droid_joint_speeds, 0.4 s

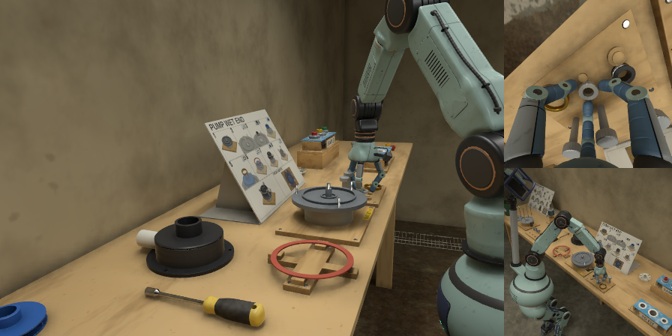R joints 53 25 108 12 42 -86, 268 -374 27, 0 0 -100, 91 42 0, 38, tips 0 -27 147, 23 14 147, -23 13 147. Torso joints 226. Base. Camera 89 796 372, 42 -88 -23, -91 -42 -4

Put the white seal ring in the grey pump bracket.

[0.00, 0.01, 0.00, 0.00, 0.00, 0.00, 0.81, 0.000, 0.013, 0.000, -0.008, -0.006, -0.001, 0.013, -0.008, 0.000, 0.000, 0.000, 0.000, 0.000]
